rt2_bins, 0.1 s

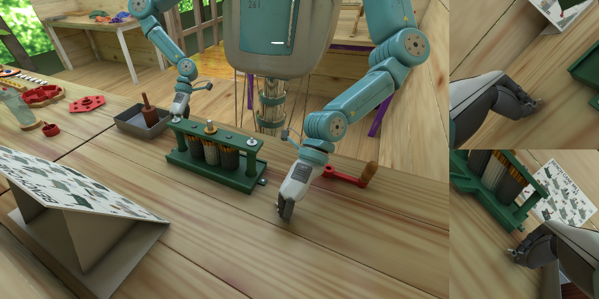R 417 -196 18, 14 2 -99, 98 14 14, 6, tips 15 34 125, 22 54 126, 4 55 126. L 581 257 18, 14 -1 -99, -99 6 -14, 5, tips 15 -33 125, 21 -52 126, 4 -54 125. Base. Camera 904 312 484, -64 -42 -64, -51 86 -7

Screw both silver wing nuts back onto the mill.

0 128 128 128 128 128 128 255 128 130 128 128 128 128 128 128 128 128 128 128 128 128 128 255 128 128 128 128 128 128 128 128 128 128 128 128
